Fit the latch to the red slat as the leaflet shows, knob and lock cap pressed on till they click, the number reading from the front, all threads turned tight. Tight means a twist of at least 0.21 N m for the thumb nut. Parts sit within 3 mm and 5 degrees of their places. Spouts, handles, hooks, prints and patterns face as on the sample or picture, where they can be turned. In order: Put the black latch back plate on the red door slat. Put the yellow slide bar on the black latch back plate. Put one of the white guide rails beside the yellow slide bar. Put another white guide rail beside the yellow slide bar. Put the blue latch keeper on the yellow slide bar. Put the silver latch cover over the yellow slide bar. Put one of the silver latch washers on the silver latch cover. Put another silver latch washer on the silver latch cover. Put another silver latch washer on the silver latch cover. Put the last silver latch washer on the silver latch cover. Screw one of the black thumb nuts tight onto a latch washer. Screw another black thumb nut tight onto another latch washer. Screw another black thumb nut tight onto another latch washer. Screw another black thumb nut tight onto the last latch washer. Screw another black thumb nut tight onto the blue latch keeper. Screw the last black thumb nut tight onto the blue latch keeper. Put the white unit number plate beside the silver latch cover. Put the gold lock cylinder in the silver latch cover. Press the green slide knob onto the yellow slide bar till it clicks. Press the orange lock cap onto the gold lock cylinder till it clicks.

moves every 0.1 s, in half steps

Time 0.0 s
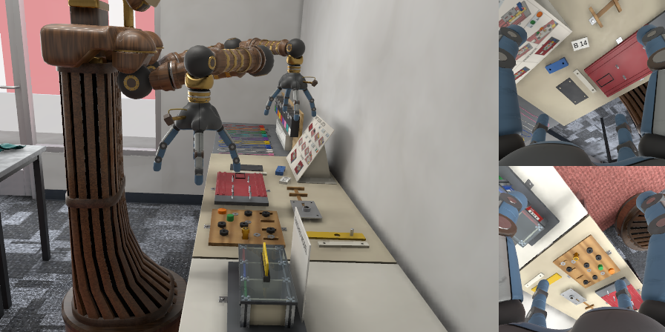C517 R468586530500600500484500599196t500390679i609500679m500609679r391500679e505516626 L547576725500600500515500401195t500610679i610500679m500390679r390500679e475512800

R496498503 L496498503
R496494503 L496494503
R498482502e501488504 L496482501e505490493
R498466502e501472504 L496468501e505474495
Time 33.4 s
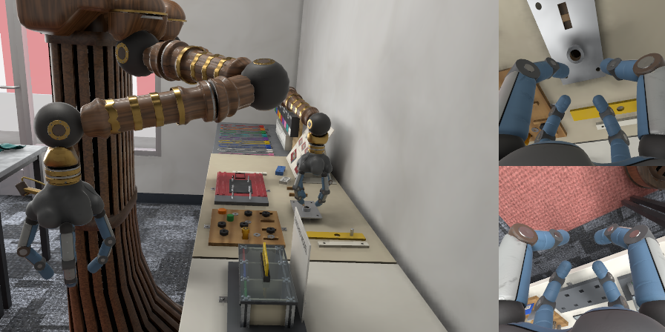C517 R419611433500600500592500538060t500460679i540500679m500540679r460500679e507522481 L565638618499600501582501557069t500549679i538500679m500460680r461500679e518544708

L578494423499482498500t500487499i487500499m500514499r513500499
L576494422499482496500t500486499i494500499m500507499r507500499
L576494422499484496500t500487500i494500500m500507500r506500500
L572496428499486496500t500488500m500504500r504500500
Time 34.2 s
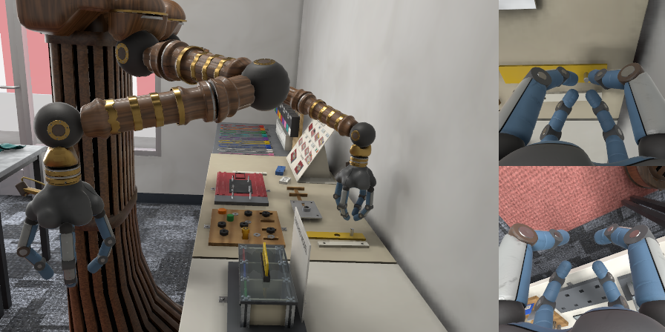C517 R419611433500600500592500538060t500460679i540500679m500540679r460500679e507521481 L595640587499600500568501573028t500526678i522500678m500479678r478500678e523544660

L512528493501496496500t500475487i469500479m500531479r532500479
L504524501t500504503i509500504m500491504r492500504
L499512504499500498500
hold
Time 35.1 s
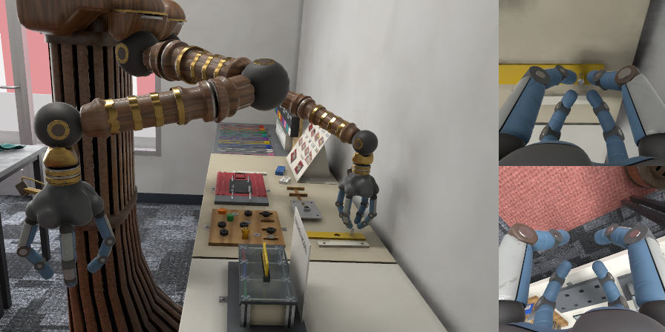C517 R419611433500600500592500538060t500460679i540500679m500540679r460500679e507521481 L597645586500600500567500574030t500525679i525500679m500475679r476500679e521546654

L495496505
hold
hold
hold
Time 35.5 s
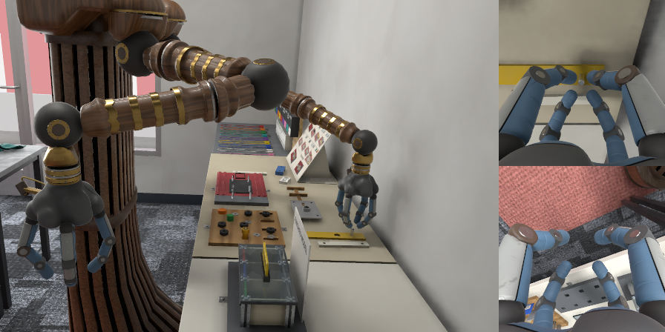C517 R419611433500600500592500538060t500460679i540500679m500540679r460500679e507521481 L597645586500600500567500574030t500525679i525500679m500475679r476500679e522546655

L497502497
L496510493
L495516497
L496520501
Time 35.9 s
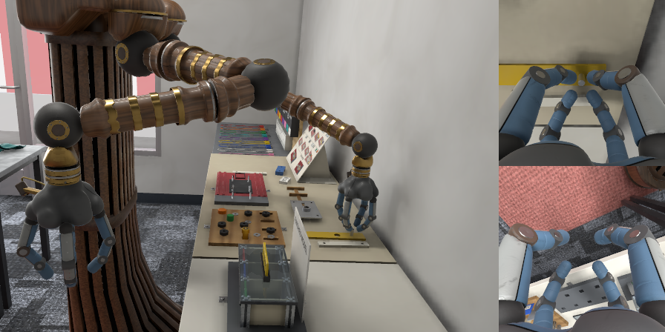C517 R419611433500600500592500538060t500460679i540500679m500540679r460500679e507521481 L597648585500600500567500574030t500525679i525500679m500475679r476500679e521547652

L495518503
L495516503
L497510503
L495506503
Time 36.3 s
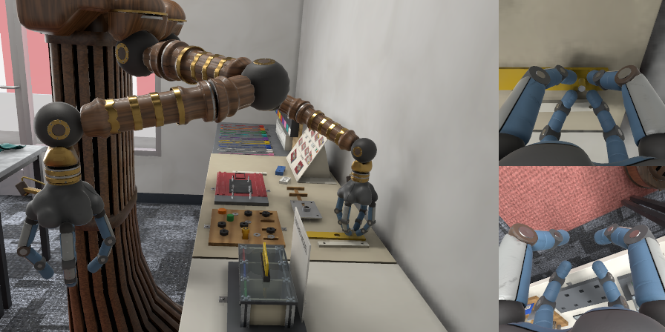C517 R419611433500600500592500538060t500460679i540500679m500540679r460500679e507521481 L596652585500600500567500574030t500525679i525500679m500475679r476500679e520549649

hold
hold
hold
Lt500495500i496500500m500505500r504500500
hold
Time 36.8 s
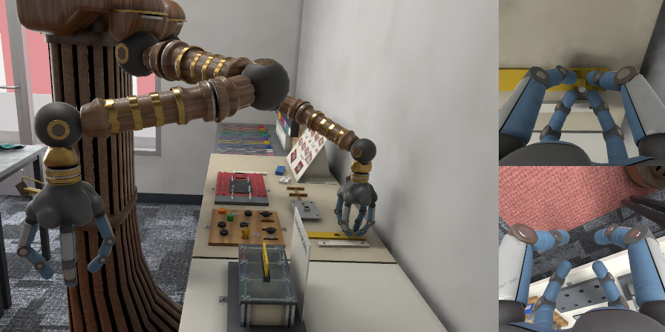C517 R419611433500600500592500538060t500460679i540500679m500540679r460500679e507521481 L596652585500600500567500574025t500522679i523500679m500477679r477500679e520549650

Lt500495500i495500500m500505500r505500500
Lt500495500i495500500m500505500r505500500
Lt500495500i495500500m500505500r505500500
Lt500495500i495500500m500505500r505500500
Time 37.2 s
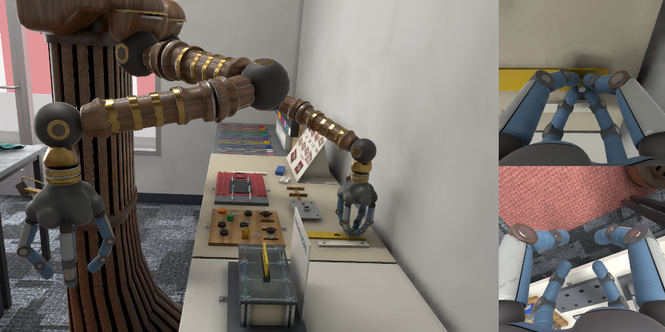C517 R419611433500600500592500538060t500460679i540500679m500540679r460500679e507521481 L596652585500600500567500574013t500516679i518500679m500483679r483500679e520549650

Lt500495500i495500500m500506500r505500500
Lt500499500i495500500m500506500r505500500
Li494500500m500506500r506500500
Lt500497499i497500499m500503498r502500499
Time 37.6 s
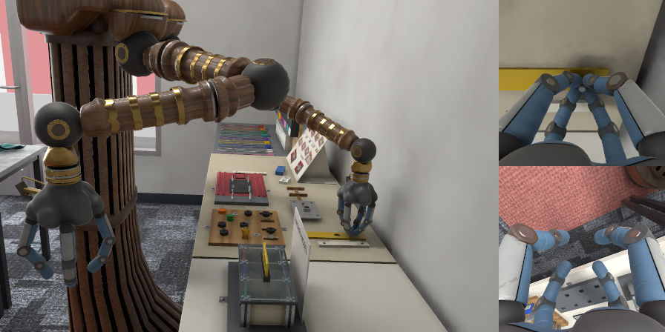C517 R419611433500600500592500538060t500460679i540500679m500540679r460500679e507521481 L596652585500600500567500574009t500515680i515500681m500487681r486500680e520549650

Lt500489494i487500492m500513491r512500492
Lt500482490i477500484m500523484r522500485
L498498501t500478486i471500479m500530479r529500479
hold
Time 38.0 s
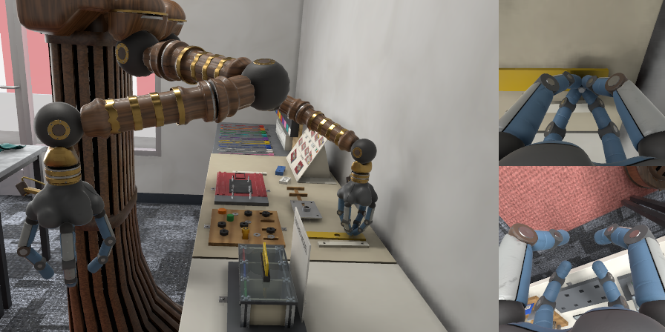C517 R419611433500600500592500538060t500460679i540500679m500540679r460500679e507521481 L596652585500600500567500574005t500513679i513500679m500488679r488500678e519549649

L497496505t500480487r527500481
L499496510
L504496517
L506496526
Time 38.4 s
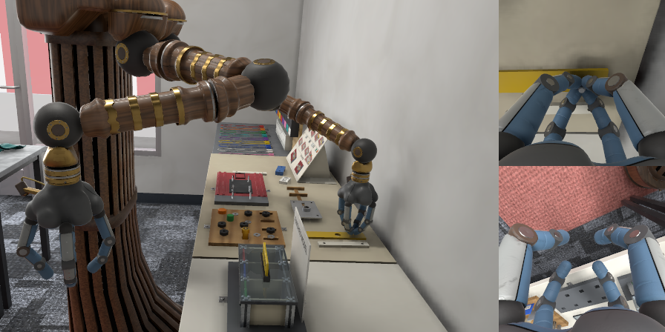C517 R419611433500600500592500538060t500460679i540500679m500540679r460500679e507521481 L597652587500600500567500574005t500512679i513499679m500487679r488500678e520549650

L509496531
L509496531
L508496527
L505496522
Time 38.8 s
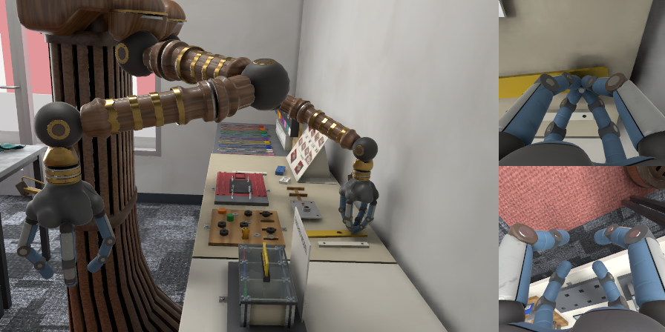C517 R419611433500600500592500538060t500460679i540500679m500540679r460500679e507521481 L600652592500600500567500574005t500512679i513499678m499487679r488500678e520549653

L502496515
Li473503481m502530480
hold
hold
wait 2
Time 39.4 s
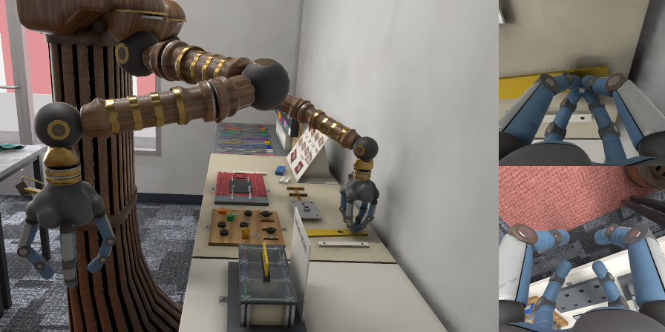C517 R419611433500600500592500538060t500460679i540500679m500540679r460500679e507521481 L600652593500600500567500574005t500512679i513499679m499488679r488501678e520549654

L493494502i473503481m503529480r528498481
hold
hold
hold
Lt500490494i485502491m502516490r515499491
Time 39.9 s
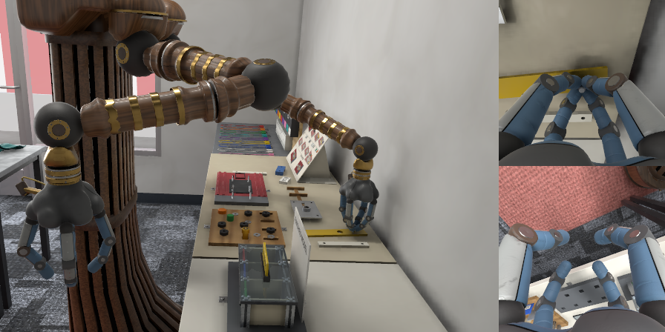C517 R419611433500600500592500538060t500460679i540500679m500540679r460500679e507521481 L600652593500600500567500574005t500513679i513499679m499488679r488501678e521549655

Lt500499500i499500500m500501500r501500500
Lt500501500i501500500m500499500r499500500
Lt500501500i501500500m500499500r499500500
Lt500502499i501500499m500499499r499500499
L496496501500498500500t500502499i502500499m500498499r498500499
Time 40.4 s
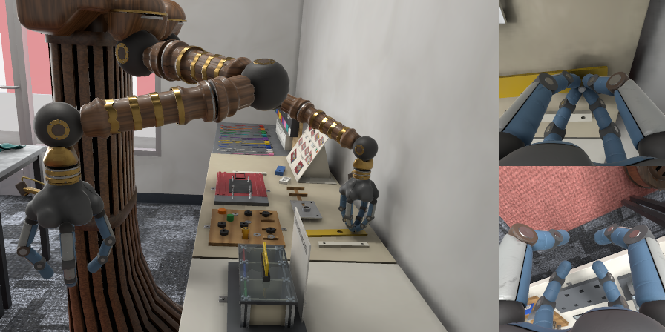C517 R419611433500600500592500538060t500460679i540500679m500540679r460500679e507521481 L600652593500600500567500574011t500515679i515499679m499485680r485501679e521549655

Lt500508499i509500499m501491499r491500499
Lt500509500i510501500m501490500r490500500
Li508501500
Lr496499501
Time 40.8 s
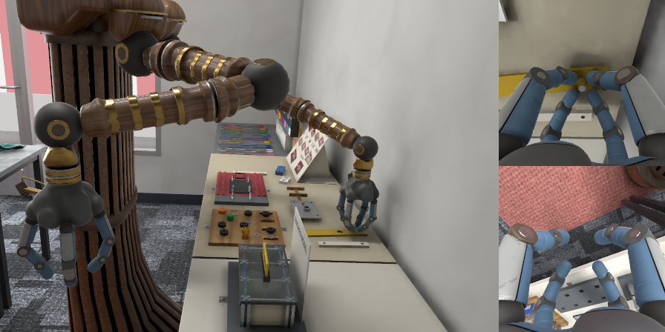C517 R419611433500600500592500538060t500460679i540500679m500540679r460500679e507521481 L600652593500600500566500575028t500524679i524500678m500476679r476501678e521549655

hold
Li500500501
hold
L497498505
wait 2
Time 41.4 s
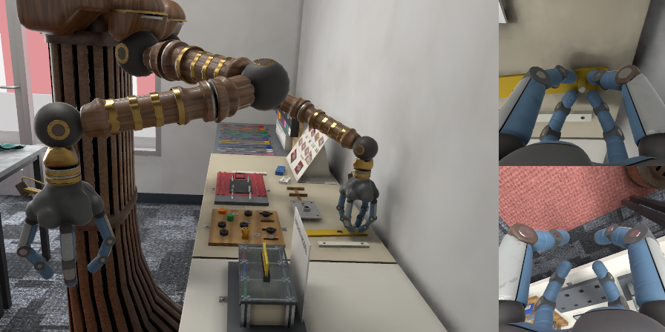C517 R419611433500600500592500538060t500460679i540500679m500540679r460500679e507521481 L600652594500600500566500575030t500525679i525500679m500475679r475500679e521549655

hold
L496482501
L494466500
L487460501
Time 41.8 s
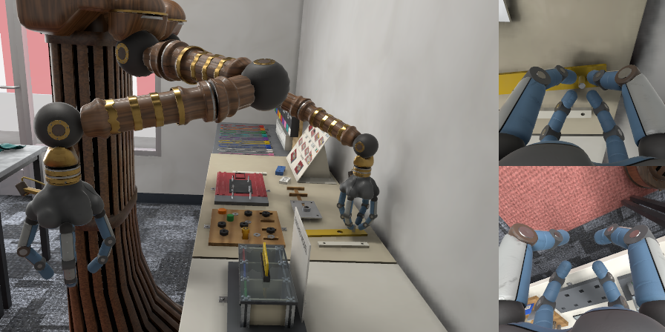C517 R419611433500600500592500538060t500460679i540500679m500540679r460500679e507521481 L600648593500600500566500575030t500525679i525500679m500475679r475500679e522547657

L481466503
L475474500
L469484498
L466498497
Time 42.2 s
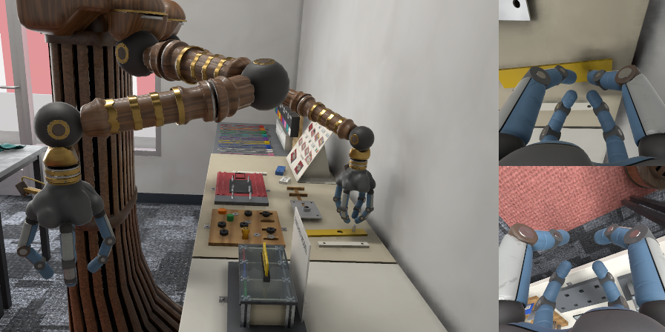C517 R419611433500600500592500538060t500460679i540500679m500540679r460500679e507521481 L595643593500600500566500575030t500525679i525500679m500475679r475500679e523545665

L468508498
L476516498
L485520500
L491514502
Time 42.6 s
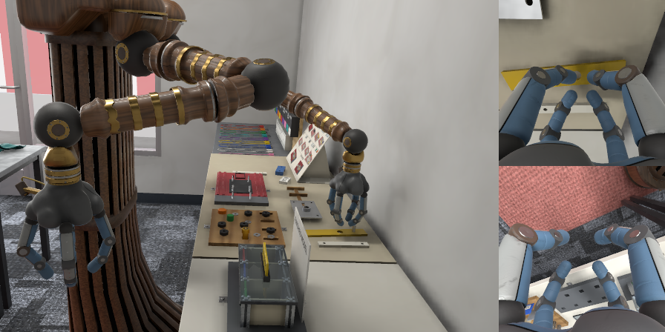C517 R419611433500600500592500538060t500460679i540500679m500540679r460500679e507521481 L590647592500600500566500575030t500525679i525500679m500475679r475500679e523547667

hold
hold
hold
Lt500504502i506500502m500496501r494500502
Lt500524507i532500507m500476506r468500508
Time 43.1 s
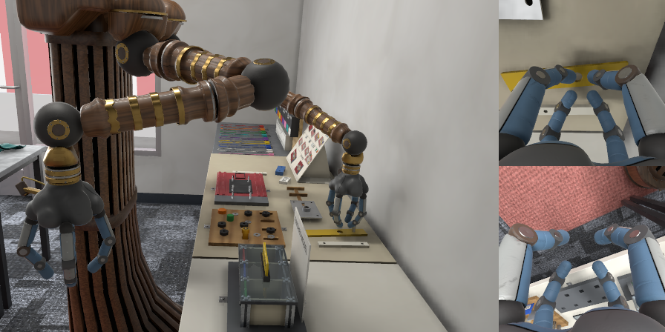C517 R419611433500600500592500538060t500460679i540500679m500540679r460500679e507521481 L590647592500600500566500575035t500528680i528500680m500473680r471500680e523548667

Lt500551507i581500501m500446507r419500502
Lt500568500i600500485m500428500r400500485
Lt500558493i586500471m500439493r414500471
Lt500535492r457500477
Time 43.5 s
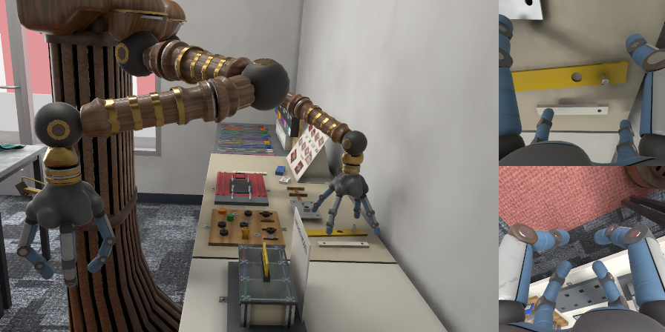C517 R419611433500600500592500538060t500460679i540500679m500540679r460500679e507521481 L590647592500600500566500575183t500602681i633500668m500399682r366500667e523548667

Li520500486r481500485
Li508500494r491500492
Lr490500491
hold
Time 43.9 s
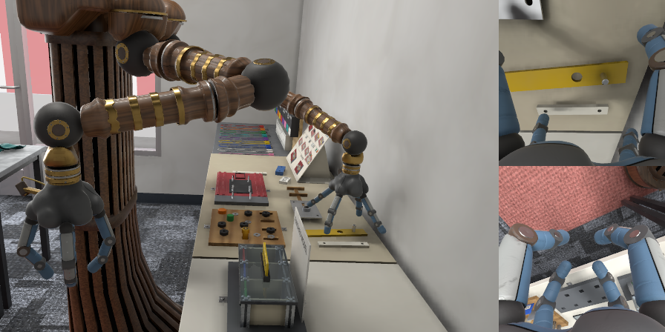C517 R419611433500600500592500538060t500460679i540500679m500540679r460500679e507521481 L590647592500600500566500575195t500610679i646500658m500391679r358500661e523548667

L498496501500504500500t500489500m500506500r496500496
L496492501500508500500t500486500m500512500
L494490500500514500500t500488500m500512500
L493490502500522500500t500493500m500511500
